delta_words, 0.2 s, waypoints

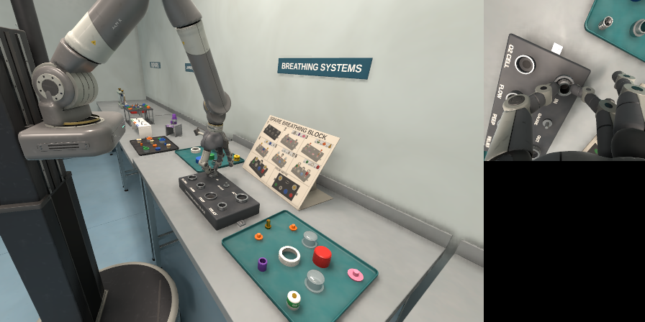R -110 406 869, -9 99 11, 56 -4 83, 21, tips 0 -23 176, 30 95 177, 0 21 178, -30 95 177. Base. Camera 487, 2 39 92, 100 -4 0

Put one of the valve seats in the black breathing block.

R down 1 close 15t500506498i500501500m500492497r500501500
